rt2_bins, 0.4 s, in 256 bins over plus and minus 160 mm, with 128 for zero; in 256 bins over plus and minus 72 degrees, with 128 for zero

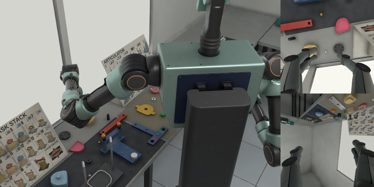R 474 -243 1135, 97 4 -25, -7 99 -12, 126, tips 0 -75 146, 12 74 147, -12 74 147. L 446 519 958, 0 0 -100, -61 79 0, 51, tips 0 34 146, 12 -34 146, -12 -34 146. Base. Camera -869 295 2019, 80 -6 -59, -8 -100 0

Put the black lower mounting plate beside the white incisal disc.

0 128 127 128 128 128 128 0 128 128 128 128 128 128 128 128 128 126 141 110 128 128 131 150 128 128 128 128 128 128 128 128 128 128 128 128
